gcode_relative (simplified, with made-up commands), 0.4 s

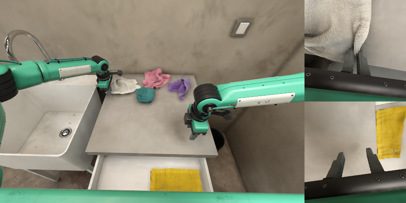R 405 -161 959, 0 0 -100, -100 -1 0, 47. L 712 277 885, 5 0 -100, -100 1 -5, 8. Base. Camera 133 1 1459, 66 1 -75, 2 -100 0

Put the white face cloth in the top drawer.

T2 G91 G1 X-6.4 Y5.6 Z12.3 A0.0 B1.3 C0.7 S8.1
